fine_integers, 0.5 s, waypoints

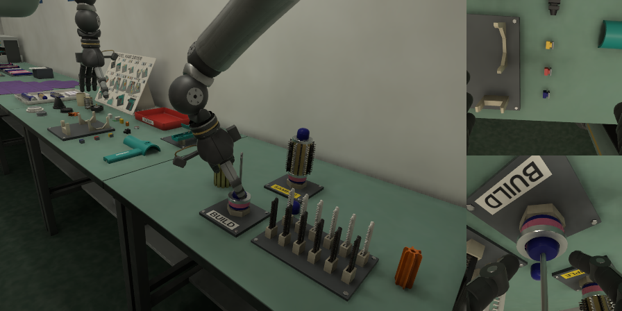R 408 -274 77, 39 -23 -89, 50 87 0, 46, tips 0 -33 145, 23 98 133, 0 31 146, -23 102 130. L 402 437 182, 0 0 -100, 0 -100 0, 126, tips 0 76 145, 23 -74 147, 0 -74 147, -23 -74 147. Base. Camera -48 -697 404, 67 64 -38, 70 -71 4
40799,-27368,7706,6905,25924,-1673,4558,0,-3265,14473,2303,9804,13317,0,3063,14644,-2303,10197,12956,40174,43710,18222,31400,-3,-37,12610,0,7575,14485,2303,-7409,14653,0,-7409,14653,-2303,-7409,14653,0,0,0

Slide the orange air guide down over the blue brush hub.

40185,-28753,17485,6877,25844,-1764,4566,0,-3225,14480,2303,10225,12910,0,3086,14647,-2303,10244,12914,40155,43704,18234,31419,-12,-19,12610,0,7576,14485,2303,-7410,14652,0,-7410,14652,-2303,-7410,14652,-3,-23,0
